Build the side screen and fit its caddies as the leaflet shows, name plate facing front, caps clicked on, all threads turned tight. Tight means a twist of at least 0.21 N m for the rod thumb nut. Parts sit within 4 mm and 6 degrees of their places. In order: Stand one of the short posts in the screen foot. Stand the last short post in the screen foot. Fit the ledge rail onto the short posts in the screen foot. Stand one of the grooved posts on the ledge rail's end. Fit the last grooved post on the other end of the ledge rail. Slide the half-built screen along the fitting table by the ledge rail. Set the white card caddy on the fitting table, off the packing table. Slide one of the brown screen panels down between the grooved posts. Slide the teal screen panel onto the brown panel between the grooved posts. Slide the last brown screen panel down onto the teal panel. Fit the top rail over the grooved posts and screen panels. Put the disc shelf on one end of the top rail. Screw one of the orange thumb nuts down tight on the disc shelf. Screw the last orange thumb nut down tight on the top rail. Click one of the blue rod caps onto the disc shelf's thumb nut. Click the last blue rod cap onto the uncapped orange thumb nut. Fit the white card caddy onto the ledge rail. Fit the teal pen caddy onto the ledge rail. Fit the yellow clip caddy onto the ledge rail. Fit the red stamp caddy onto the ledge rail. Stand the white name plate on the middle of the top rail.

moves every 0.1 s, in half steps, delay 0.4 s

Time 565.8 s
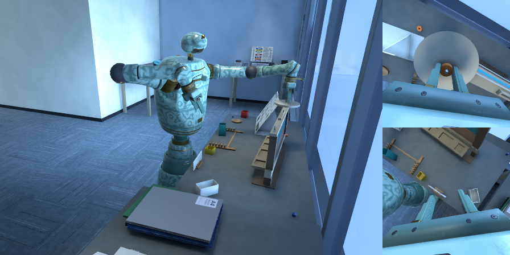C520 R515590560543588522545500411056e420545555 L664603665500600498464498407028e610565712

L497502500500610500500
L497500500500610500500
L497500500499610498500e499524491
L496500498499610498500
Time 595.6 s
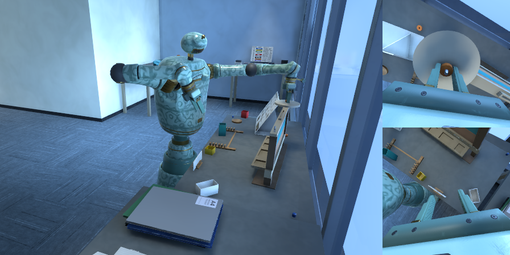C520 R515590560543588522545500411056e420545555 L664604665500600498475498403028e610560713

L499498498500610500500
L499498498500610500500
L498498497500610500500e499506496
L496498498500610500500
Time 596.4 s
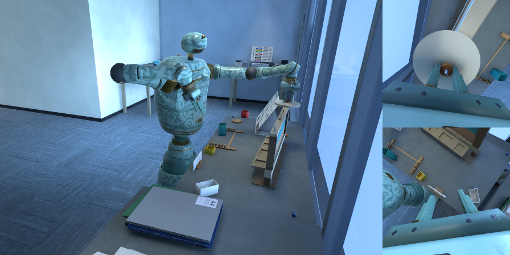C520 R515590561543588522545500411056e420545555 L664604665501600498407501538028e610566711

L496498498500612500500
L494498499500612500500
L494498499500612500500
L497498500500606500500
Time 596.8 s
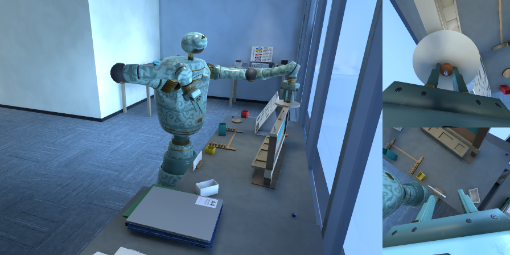C520 R515590560543588522545500411056e420545555 L664604665501600498453502588028e610568710

L499498498500568500500
hold
hold
L499498498500504500500
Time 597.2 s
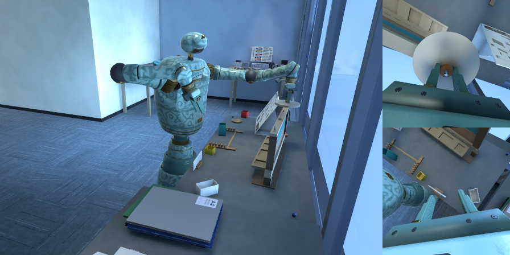C520 R515590560543588522545500411056e420545555 L664604665501600498539501592029e609572708

hold
hold
L499498498500502500517
hold
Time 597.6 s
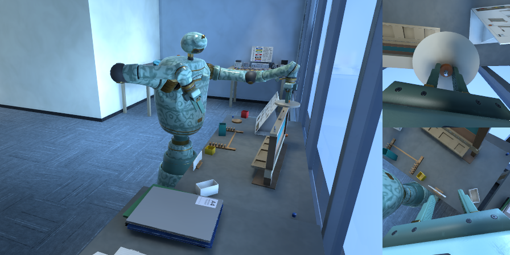C520 R515590561543588522545500411056e420545555 L664604665501600498556501583029e609572708

hold
hold
L500500503
hold
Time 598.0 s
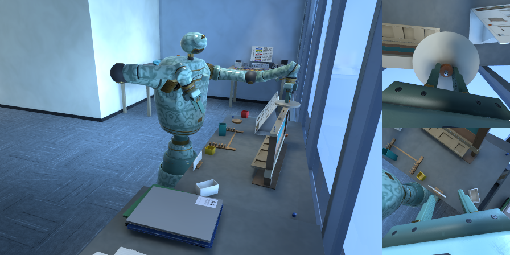C520 R515590560543588522545500411056e420545555 L664604665500600498557501582046e609572708

hold
hold
L498488501
L498474501
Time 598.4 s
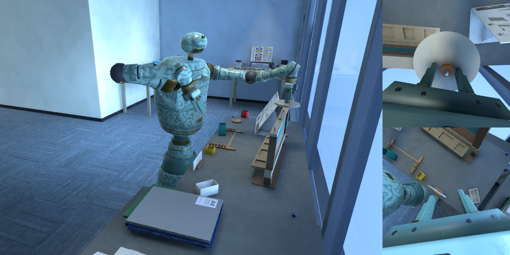C520 R515590560543588522545500411056e420545555 L664604665500600498557501582046e609572708

L500456500
L500446500
L500450500e500458497
L498466501e501466502
L500482503
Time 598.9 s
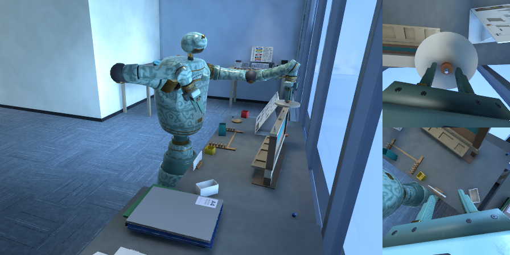C520 R515590560543588522545500411056e420545555 L664600665501600498557501582046e609571708

hold
hold
hold
L500500500
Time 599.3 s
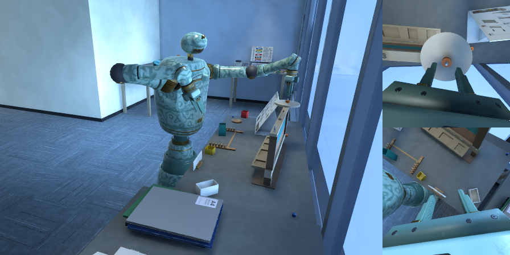C520 R515590560543588522545500411056e420545555 L664591665501600498557501582046e609562707

R500500500e500494497 L500502500e499498498
R500502500e500490497 Le496494498
R498502501e499484496 Le493490498
Re499480496 Le492488499
Re499476496 Le490484497
Re501474494 L498502501e489482498
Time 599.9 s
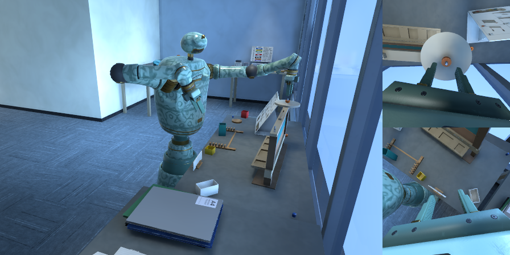C520 R515590560543588522545500411056e420545555 L664592665500600498557501582046e609562707

Re501472494 Le489478498
R498500501e501472494 Le489478498
Re501474494 L498500501e490478497
Re501474494 Le489476495
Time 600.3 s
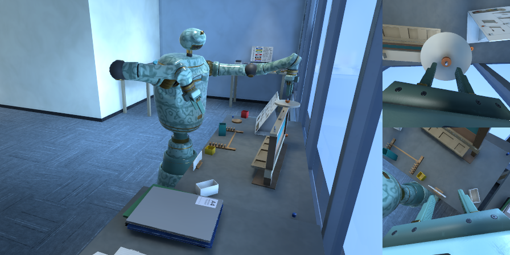C520 R515590560543588522545500411056e420539553 L664592665500600498557501582046e607558706

R498498501e501476494 Le489476495
Re502478496 L497498500e490480497
L498498501e494486499
R500498500 Le497490500
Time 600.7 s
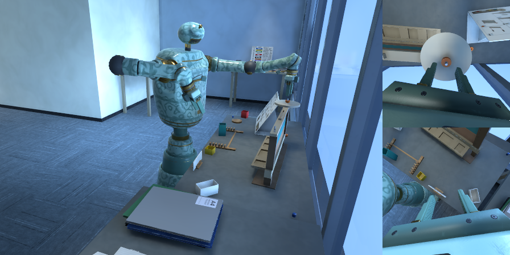C520 R515590560543588522545500411056e420534552 L664592665500600498557501582046e605553705

hold
hold
R498498501
hold
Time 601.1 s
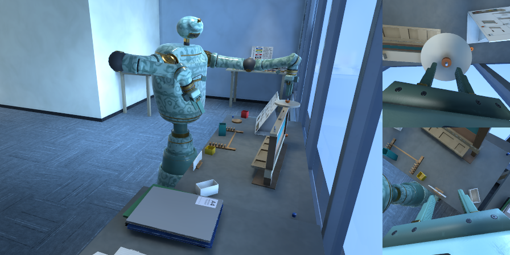C520 R515590561543588522545500411056e420531551 L664592665500600498557501582046e603550704

hold
L494498505498496501500
L488498507500492503500
L478498514499484506500
L469498518498478507500
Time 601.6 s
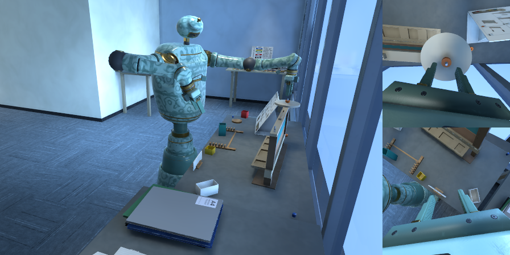C520 R515590560543588522545500411056e420530551 L664592665501600498557501582046e603549704

L459498525497470510500
L451498528497464512500
L450498529497462512500
L450498529497462512500
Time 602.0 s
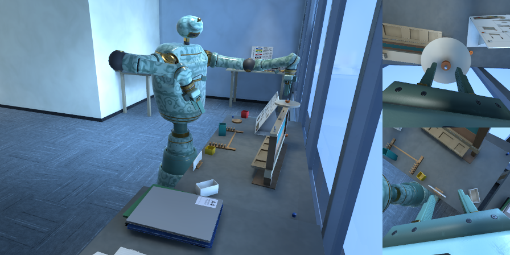C520 R515590560543588522545500411056e420530551 L659591667498600497548504588046e604552711

L448498528496462515500
L448498528496462515500
L448498528497462512500
L450500529497464512500
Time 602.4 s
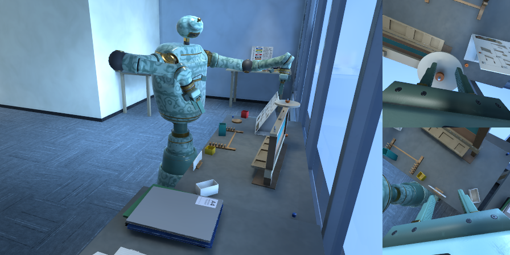C520 R515590560543588522545500411056e420530551 L649591673491599493523509597046e604555725

L450498529496464515500
L450498529496462515500
L450498527497462512500
L450498527497462512500
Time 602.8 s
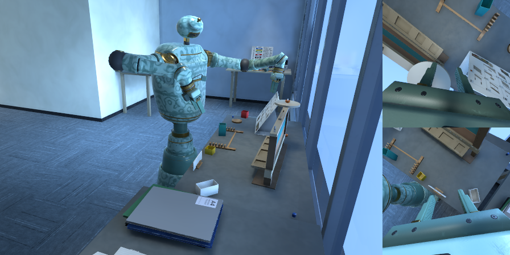C520 R515590560543588522545500411056e420530551 L640591678486598488498512599046e602555736

L450496527495462514500
L451498528496462515500
L451498528498462514500
L451498528497462512500
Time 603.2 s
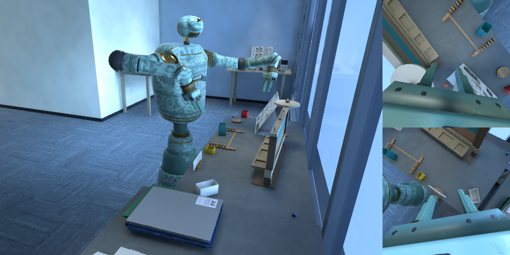C520 R515590560543588522545500411056e420530551 L628591684481596480467513593046e596554752

L451496528497462512500
L451496528495462514500
L451496528495464514500
L453496527497464512500
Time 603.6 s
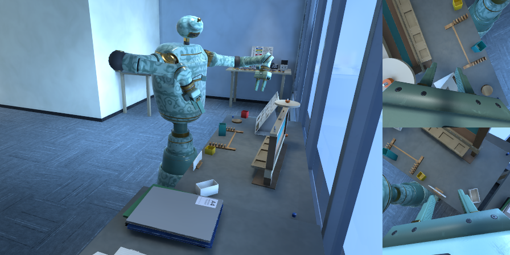C520 R515590560543588522545500411056e420530551 L619591689479594473444511582046e591552761

L453498527497462512500
L454498526497464512500
L459496525497468512500
L465496520497472510500
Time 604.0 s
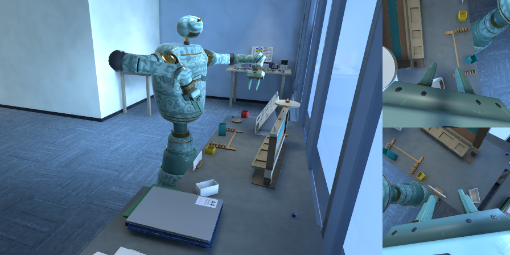C520 R515590561543588522545500411056e420530551 L608590696480591463421507561046e580547776

L476498515498480507500
L484500509498488504500
hold
hold
